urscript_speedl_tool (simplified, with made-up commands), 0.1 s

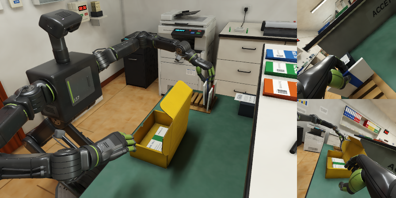R -122 503 511, 13 85 51, 75 -42 51, 47, tips 15 16 124, 21 78 126, 4 78 125, -13 78 122, -27 81 109. L 290 517 1007, 24 96 -17, -78 29 55, 2, tips 16 -39 123, 21 -57 125, 5 -55 124, -12 -53 122, -27 -54 109. Base. Camera 1460, -2 52 85, 100 5 0

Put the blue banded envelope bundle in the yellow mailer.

right: speedl(in_tool([0.000, 0.000, 0.000, 0.00, 0.00, 0.00]), a=5)
right: rq_move(128)
right: set_thumb([0.000, 0.000, 0.000])
right: set_index([0.000, 0.000, 0.000])
right: set_middle([0.000, 0.000, 0.000])
right: set_ring([0.000, 0.000, 0.000])
right: set_little([0.000, 0.000, 0.000])
left: speedl(in_tool([0.107, 0.069, -0.154, 0.00, 0.00, 0.00]), a=5)
left: rq_move(255)
left: set_thumb([0.000, 0.000, 0.000])
left: set_index([0.000, 0.000, 0.000])
left: set_middle([0.000, 0.000, 0.000])
left: set_ring([0.000, 0.000, 0.000])
left: set_little([0.000, 0.000, 0.000])
set_base([0.000, 0.000, 0.00])
